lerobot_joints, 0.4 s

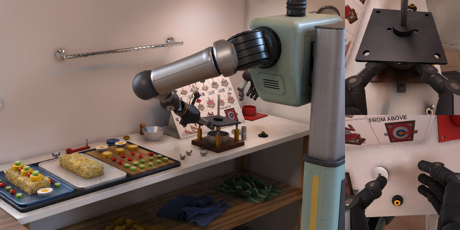R joints 109 67 -121 98 -64 -3 -145, 559 -453 157, 24 -3 -97, -11 -99 0, 50, tips 0 -35 145, 23 33 146, 0 33 147, -23 33 147. L joints 67 28 -92 87 -35 18 137, 510 -100 102, -10 -82 -57, -99 15 -3, 44, tips 0 32 145, 23 -102 129, 0 -30 147, -23 -103 129. Torso joints 756. Base. Camera -925 1640 748, 66 -71 -26, -73 -68 0
{"right_j1.pos": 109.1, "right_j2.pos": 67.4, "right_j3.pos": -121.3, "right_j4.pos": 97.9, "right_j5.pos": -64.0, "right_j6.pos": -3.3, "right_j7.pos": -144.6, "right_grip.pos": 40, "right_thumb_x.pos": 0.0, "right_thumb_y.pos": -34.9, "right_thumb_z.pos": 144.9, "right_index_x.pos": 23.0, "right_index_y.pos": 32.6, "right_index_z.pos": 146.5, "right_middle_x.pos": 0.0, "right_middle_y.pos": 33.1, "right_middle_z.pos": 146.9, "right_ring_x.pos": -23.0, "right_ring_y.pos": 32.9, "right_ring_z.pos": 146.8, "left_j1.pos": 67.0, "left_j2.pos": 27.9, "left_j3.pos": -91.5, "left_j4.pos": 87.2, "left_j5.pos": -34.5, "left_j6.pos": 18.0, "left_j7.pos": 136.9, "left_grip.pos": 35, "left_thumb_x.pos": 0.0, "left_thumb_y.pos": 31.6, "left_thumb_z.pos": 144.9, "left_index_x.pos": 23.0, "left_index_y.pos": -102.3, "left_index_z.pos": 129.4, "left_middle_x.pos": 0.0, "left_middle_y.pos": -30.2, "left_middle_z.pos": 146.9, "left_ring_x.pos": -23.0, "left_ring_y.pos": -102.6, "left_ring_z.pos": 129.0, "t1.pos": 755.9, "forward.pos": 0.0, "left.pos": 0.0, "turn_left.pos": 0.0}

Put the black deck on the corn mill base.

{"right_j1.pos": 109.1, "right_j2.pos": 67.4, "right_j3.pos": -121.3, "right_j4.pos": 97.8, "right_j5.pos": -64.0, "right_j6.pos": -3.3, "right_j7.pos": -144.5, "right_grip.pos": 40, "right_thumb_x.pos": 0.0, "right_thumb_y.pos": -35.2, "right_thumb_z.pos": 144.8, "right_index_x.pos": 23.0, "right_index_y.pos": 31.9, "right_index_z.pos": 147.1, "right_middle_x.pos": 0.0, "right_middle_y.pos": 33.6, "right_middle_z.pos": 146.9, "right_ring_x.pos": -23.0, "right_ring_y.pos": 33.0, "right_ring_z.pos": 146.7, "left_j1.pos": 65.4, "left_j2.pos": 26.8, "left_j3.pos": -92.2, "left_j4.pos": 84.7, "left_j5.pos": -33.8, "left_j6.pos": 18.4, "left_j7.pos": 135.1, "left_grip.pos": 35, "left_thumb_x.pos": 0.0, "left_thumb_y.pos": 31.8, "left_thumb_z.pos": 144.6, "left_index_x.pos": 23.0, "left_index_y.pos": -102.2, "left_index_z.pos": 129.6, "left_middle_x.pos": 0.0, "left_middle_y.pos": -30.7, "left_middle_z.pos": 147.3, "left_ring_x.pos": -23.0, "left_ring_y.pos": -102.7, "left_ring_z.pos": 128.9, "t1.pos": 755.9, "forward.pos": 0.0, "left.pos": 0.0, "turn_left.pos": 0.0}
